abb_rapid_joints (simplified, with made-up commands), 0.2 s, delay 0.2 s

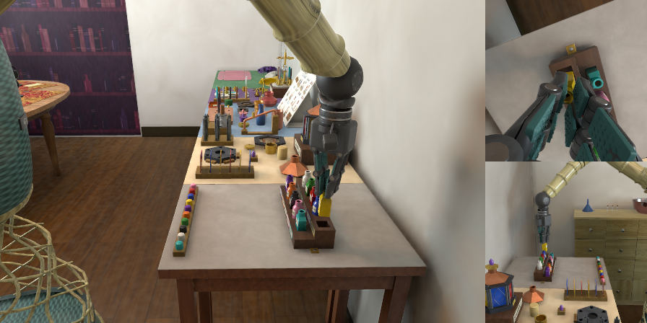R joints 131 26 18 90 -40 -51 -16, 821 -322 147, -1 0 -100, -59 80 0, 10. Torso joints 460. Camera 430 -912 494, 29 87 -39, 95 -32 0
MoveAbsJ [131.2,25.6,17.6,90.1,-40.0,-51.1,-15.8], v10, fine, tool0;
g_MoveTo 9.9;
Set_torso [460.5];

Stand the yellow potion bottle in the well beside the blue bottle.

MoveAbsJ [129.8,26.2,18.3,90.0,-41.5,-50.6,-20.3], v30, fine, tool0;
g_MoveTo 0.1;
